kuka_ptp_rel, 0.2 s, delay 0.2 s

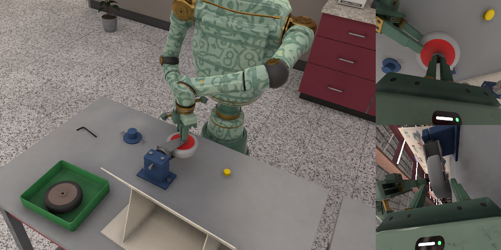R joints -5 20 -41 104 -94 -21 25, 420 -51 84, 90 43 -1, -1 0 -100, 60. L joints 91 3 -106 75 117 -88 58, 470 -24 130, 0 0 -100, 64 77 1, 10. Torso joints 414. Base. Camera 1335 370 966, -71 -31 -64, -44 90 6

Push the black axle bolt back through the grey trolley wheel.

R: PTP_REL {A1 -2.57, A2 0.40, A3 4.18, A4 5.31, A5 23.03, A6 2.94, A7 -23.21}
L: PTP_REL {A1 -0.94, A2 0.06, A3 1.39, A4 -0.01, A5 -0.84, A6 -1.56, A7 -10.24}
L: GRIP(0.4)
